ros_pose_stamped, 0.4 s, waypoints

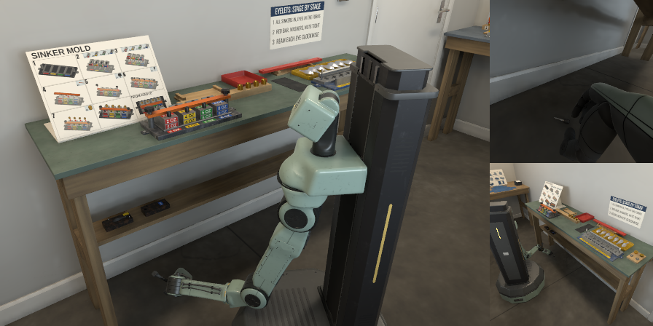R 537 -376 81, 43 -28 -86, -55 -84 0, 13, tips 22 34 128, 23 80 130, 8 53 89, -13 48 80. Base. Camera 336 900 1420, -9 -87 -49, -99 11 -1
pose: {position: {x: 0.5369, y: -0.3757, z: 0.0810}, orientation: {x: 0.924, y: -0.275, z: 0.255, w: 0.074}}
gripper: {position: 0.0133}
thumb: {thumb_x: 0.0223, thumb_y: 0.0336, thumb_z: 0.1283}
index: {index_x: 0.0232, index_y: 0.0795, index_z: 0.1305}
middle: {middle_x: 0.0076, middle_y: 0.0525, middle_z: 0.0895}
ring: {ring_x: -0.0133, ring_y: 0.0484, ring_z: 0.0796}
base: {forward: 0.0000, left: 0.0000, turn_left: 0.000}

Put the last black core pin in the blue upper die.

pose: {position: {x: 0.5406, y: -0.3900, z: 0.0616}, orientation: {x: 0.923, y: -0.275, z: 0.257, w: 0.078}}
gripper: {position: 0.0137}
thumb: {thumb_x: 0.0226, thumb_y: 0.0322, thumb_z: 0.1285}
index: {index_x: 0.0230, index_y: 0.0804, index_z: 0.1300}
middle: {middle_x: 0.0076, middle_y: 0.0526, middle_z: 0.0890}
ring: {ring_x: -0.0133, ring_y: 0.0484, ring_z: 0.0789}
base: {forward: 0.0008, left: 0.0000, turn_left: 0.000}
